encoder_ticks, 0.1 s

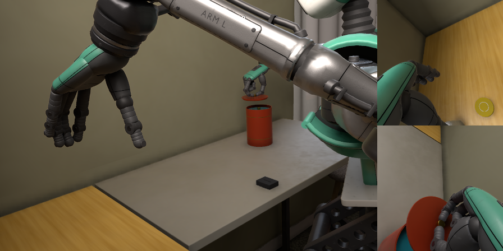R joints 60 94 -48 83 126 -72 -61, 453 -505 202, 4 3 -100, 69 73 5, 2, tips 18 34 106, 18 57 107, 7 45 63, -10 42 56, -22 42 51. L joints 98 111 -58 112 101 -83 4, 355 496 346, -1 -1 -100, -100 -1 1, 96, tips 15 12 123, 21 -106 124, 4 -106 125, -13 -107 122, -28 -104 102. Torso joints 221. Base. Camera 24 850 477, 47 -85 -26, -88 -46 -8
2730,3117,1499,2998,3482,1233,1354,2,18,34,106,18,57,107,7,45,63,-10,42,56,-22,42,51,3169,3315,1393,3320,3197,1099,2093,96,15,12,123,21,-106,124,4,-106,125,-13,-107,122,-28,-104,102,221,0,0,2048

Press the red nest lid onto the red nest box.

2717,3124,1482,2966,3504,1233,1306,0,18,40,103,19,49,103,7,45,63,-11,42,57,-21,41,51,3168,3315,1393,3319,3196,1099,2092,96,15,12,123,21,-106,124,4,-106,125,-13,-107,122,-28,-104,102,221,0,0,2048
